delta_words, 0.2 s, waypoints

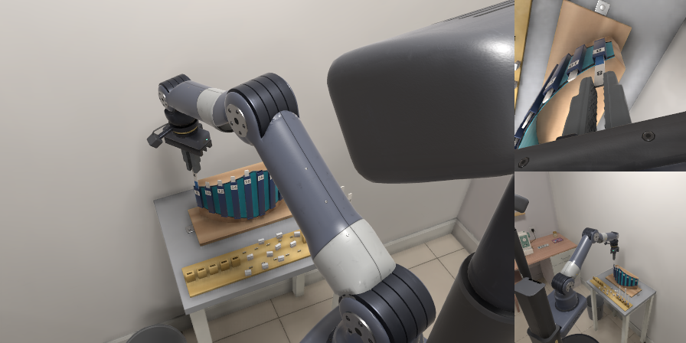R -197 767 844, 2 100 1, -85 1 52, 10. Base. Camera 976, -3 68 73, 100 4 0

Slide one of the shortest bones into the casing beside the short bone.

R down 46 ccw 1 close 10 B500500500
